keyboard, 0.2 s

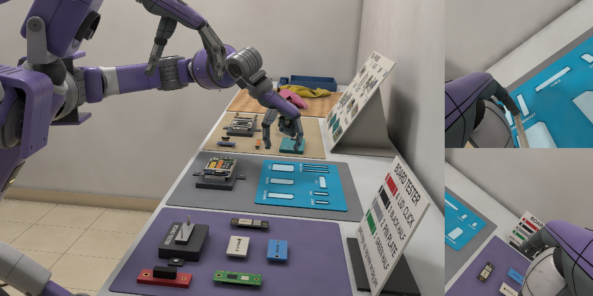R -61 113 927, 0 100 0, 100 0 -6, 96, tips 15 -12 123, 21 106 124, 4 106 125, -13 107 122. L 163 332 1295, 1 100 -1, -99 1 14, 34, tips 14 -13 124, 16 -80 125, 6 -45 62, -10 -43 56. Base. Camera 396, 1 26 97, 100 -4 0

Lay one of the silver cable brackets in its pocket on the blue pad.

L> d41 f7 w13 x15 thumb 1 0 0
